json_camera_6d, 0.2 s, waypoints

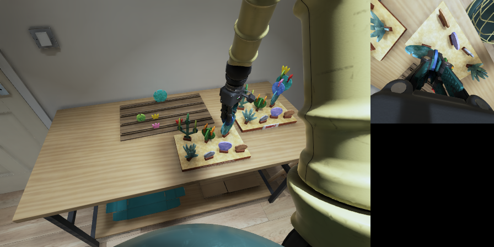R 183 -30 780, 1 70 72, -72 50 -48, 4. Base. Camera 701, 0 -70 -71
{"arm": {"position": [0.183, -0.030, 0.780], "rotation": [0.692, 0.514, -0.506, -0.722, 0.498, -0.481], "gripper": 0.004}, "base": [0.000, 0.000, 0.000]}

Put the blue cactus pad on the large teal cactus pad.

{"arm": {"position": [0.183, -0.030, 0.780], "rotation": [0.692, 0.514, -0.506, -0.722, 0.498, -0.481], "gripper": 0.016}, "base": [0.000, 0.000, 0.000]}
